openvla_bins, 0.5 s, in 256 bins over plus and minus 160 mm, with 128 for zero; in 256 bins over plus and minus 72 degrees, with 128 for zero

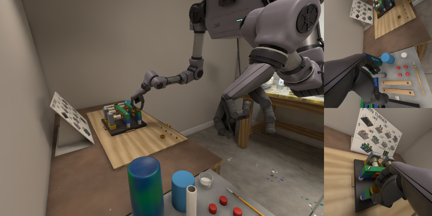R -155 3 1022, 6 95 32, -99 2 14, 21, tips 15 29 124, 22 66 125, 5 63 125, -12 43 56, -28 40 51. L 193 48 348, 21 98 -3, 85 -20 -49, 65, tips 15 -7 125, 24 -86 125, 5 -87 125, -11 -40 66, -27 -37 60. Base. Camera 466, -5 -95 -32

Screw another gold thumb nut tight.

128 128 128 133 223 161 15 129 127 129 129 129 129 128 129 129 128 128 128 128 128 128 128 128 128 128 128 128 172 128 128 128 128 128 128 128 128 128 128 128 128 128 128 128 128 128 128
